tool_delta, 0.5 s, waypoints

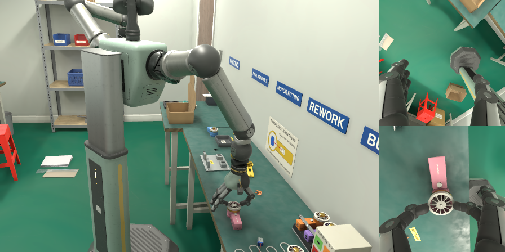R 195 681 968, -3 100 0, -100 -3 -5, 43, tips 0 -32 129, 23 81 144, 0 28 131, -23 79 145. L -388 351 1910, 0 100 0, 71 0 -71, 126, tips 0 76 145, 23 -74 147, 0 -74 147, -23 -74 147. Base. Camera 727, 1 35 94, 100 -4 0

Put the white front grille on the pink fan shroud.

R500499499500500500503t500498500i500500500m500501500r500500500 L500500500 B500500500
